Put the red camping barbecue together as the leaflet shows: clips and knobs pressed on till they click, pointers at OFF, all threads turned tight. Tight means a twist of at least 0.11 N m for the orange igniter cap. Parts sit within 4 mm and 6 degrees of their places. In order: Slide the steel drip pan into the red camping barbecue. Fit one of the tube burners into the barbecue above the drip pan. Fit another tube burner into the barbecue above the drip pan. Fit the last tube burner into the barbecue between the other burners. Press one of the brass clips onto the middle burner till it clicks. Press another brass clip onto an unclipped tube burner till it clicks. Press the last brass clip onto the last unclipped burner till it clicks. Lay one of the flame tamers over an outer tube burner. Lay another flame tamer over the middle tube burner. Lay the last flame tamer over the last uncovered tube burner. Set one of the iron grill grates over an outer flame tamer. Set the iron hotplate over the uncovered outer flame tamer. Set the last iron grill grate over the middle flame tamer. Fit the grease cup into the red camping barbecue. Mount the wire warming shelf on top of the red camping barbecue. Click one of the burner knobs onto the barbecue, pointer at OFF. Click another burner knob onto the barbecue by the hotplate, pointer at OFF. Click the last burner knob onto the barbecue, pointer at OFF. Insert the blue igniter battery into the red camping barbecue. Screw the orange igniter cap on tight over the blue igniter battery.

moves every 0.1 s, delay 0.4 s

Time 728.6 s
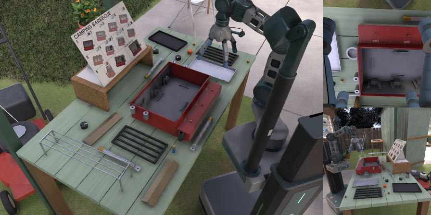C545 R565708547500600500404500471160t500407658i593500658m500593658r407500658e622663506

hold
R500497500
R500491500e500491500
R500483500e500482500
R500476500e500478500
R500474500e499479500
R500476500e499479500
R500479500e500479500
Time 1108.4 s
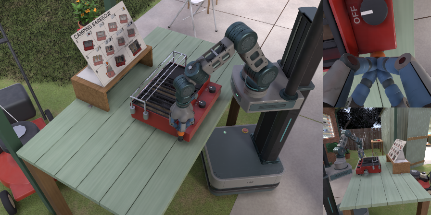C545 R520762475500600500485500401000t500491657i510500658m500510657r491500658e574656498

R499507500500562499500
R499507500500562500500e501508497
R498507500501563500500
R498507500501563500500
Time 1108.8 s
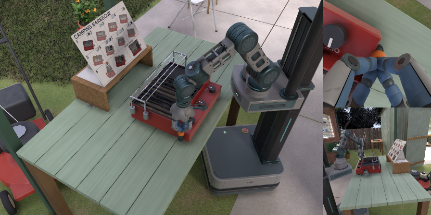C545 R520762474500600500413500450000t500491658i509500658m500510657r491500658e575657498

R498507501500562500500
R499507501500562500500
R499507501500563500500
R499506502501563500500
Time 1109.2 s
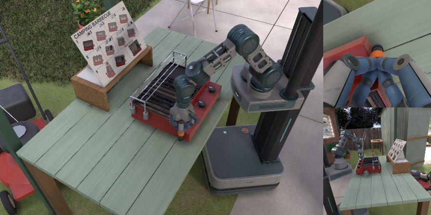C545 R520762474501600500407500536001t500491658i509500658m500510657r491500658e576658497

R499506502501562500500e502506498
R499506502501562499500e501508498
R499506502500563500500
R500506502500559500500m500478487
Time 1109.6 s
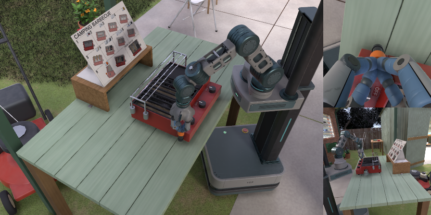C545 R520762474500600500469500595001t500491658i509500658m500510657r491500658e577659497

R500506502501538500500
R500506502501515499500
hold
hold
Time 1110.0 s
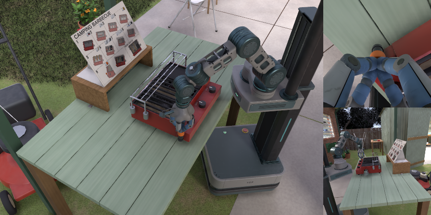C545 R520762474500600499559501581001t500491658i509500658m500510657r491500658e578660497

R500502502
R500498502500497499500
R500497502500477500500i476500485
R500498501500454500500
R500499500500442500500
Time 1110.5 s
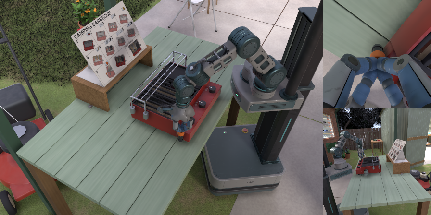C545 R520762474500600500563500577001t500491658i509500658m500510658r491500658e578660497

R500500500500439500500
R500500500499439500500e500499501
R500500500499439500500
R500500500500439500500t500512494i483500491m500486492r517500491
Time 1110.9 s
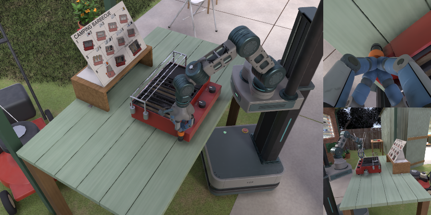C545 R520761474501600500524500597001t500491658i509500659m500510658r491500658e577659497

R500500500500439500500t500506497i493500496m500496497r507500496
R500500500500440500500t500506497
R500500501500440500500t500506497i493500496r507500496e499500500
R500500500500439500500t500506497
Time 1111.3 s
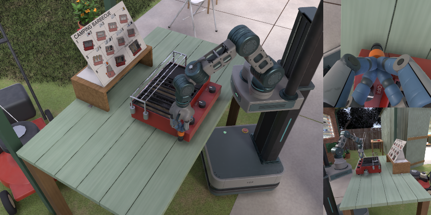C545 R520761474500600500430500572001t500490658i509500659m500510658r490500659e577658497

R500500500500439500500i493500496
R499500500500439500500t500505497r507500496
R500500501500439499500
R501500500500439499500
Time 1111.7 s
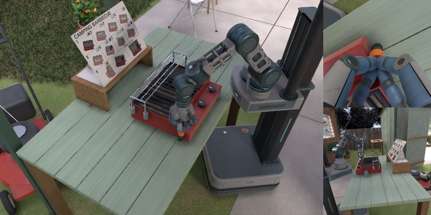C545 R520761474500600500400500503003t500490659i511500659m500512658r489500659e576657498

R500501500500439500500e499500500
R499500500499440500500
R501500500499440500500i494500496
R500500500500439500500t500505497r506500496
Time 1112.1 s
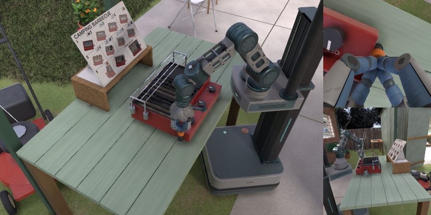C545 R520761474501600500436501423003t500490658i511500659m500512657r489500658e575656498

R500500500500439500500
R500500500500439500500m500495498r506500497
R500500501500439500500t500504498i494500497r506500497e499499501
R500500500499439500500
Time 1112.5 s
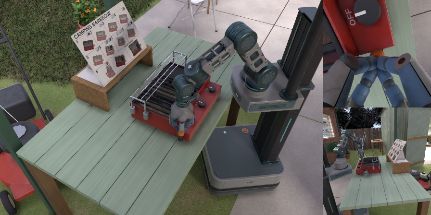C545 R520761474501600500530500405003t500490658i511500658m500511657r489500658e574655499

R501501499499444500500
R500505501500464500500
R499509501500490500500r506500497
R500507500500523500500
